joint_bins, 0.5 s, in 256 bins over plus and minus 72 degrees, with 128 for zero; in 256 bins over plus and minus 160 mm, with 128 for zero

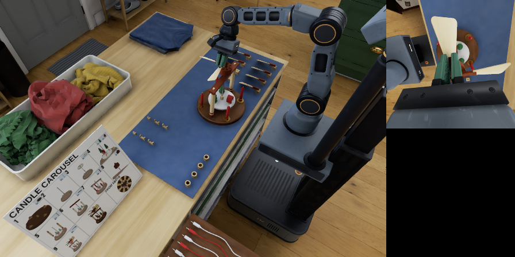R joints -3 5 102 24 75 -93, 449 95 331, -4 39 -92, 100 0 -4, 7. Torso joints 474. Base. Camera 66 910 1083, 32 -50 -81, -84 -54 0

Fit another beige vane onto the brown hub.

127 128 131 128 124 128 0 128 128 128 128
